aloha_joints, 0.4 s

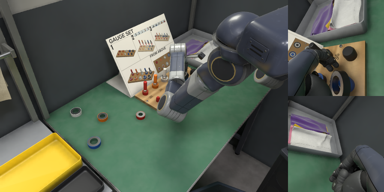R joints -11 37 40 122 -4 -113 -31, 450 -299 1092, 9 0 -100, 100 -4 9, 0, tips 21 44 80, 17 48 124, 6 43 74, -10 40 66, -22 39 60. L joints 24 34 -54 77 36 -61 -4, 556 51 886, -5 -9 -99, -84 54 -1, 72, tips 15 -3 124, 24 -90 125, 6 -90 125, -9 -40 66, -21 -39 60. Torso joints 664. Base. Camera -311 602 1602, 71 -27 -65, -36 -93 0
[0.426, 0.602, -0.937, 1.342, 0.628, -1.060, -0.073, 0.75, 0.015, -0.003, 0.124, 0.024, -0.090, 0.125, 0.006, -0.090, 0.125, -0.009, -0.040, 0.066, -0.021, -0.039, 0.060, -0.199, 0.643, 0.700, 2.134, -0.072, -1.970, -0.545, 0.00, 0.021, 0.044, 0.080, 0.017, 0.048, 0.124, 0.006, 0.043, 0.074, -0.010, 0.040, 0.066, -0.022, 0.039, 0.060, 0.664, 0.000, 0.000, 0.000]

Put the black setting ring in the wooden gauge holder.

[0.431, 0.596, -0.938, 1.353, 0.624, -1.066, -0.072, 0.63, 0.015, -0.008, 0.124, 0.024, -0.083, 0.125, 0.006, -0.085, 0.125, -0.009, -0.040, 0.066, -0.021, -0.039, 0.060, -0.198, 0.643, 0.700, 2.134, -0.072, -1.970, -0.545, 0.00, 0.021, 0.044, 0.081, 0.017, 0.047, 0.124, 0.006, 0.043, 0.074, -0.010, 0.040, 0.066, -0.023, 0.039, 0.060, 0.664, 0.000, 0.000, 0.000]
